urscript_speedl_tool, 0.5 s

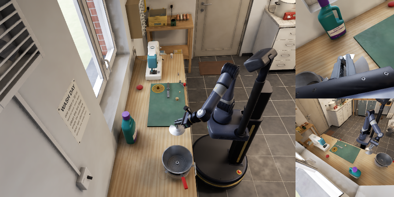R 87 1124 873, -74 62 28, 35 -1 94, 9. Base. Camera 1371, -7 70 71, 99 10 0

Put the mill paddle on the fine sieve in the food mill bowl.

speedl(in_tool([-0.025, -0.233, -0.055, 0.30, 0.00, -0.24]), a=5)
rq_move(255)
set_base([0.000, 0.000, 0.000])
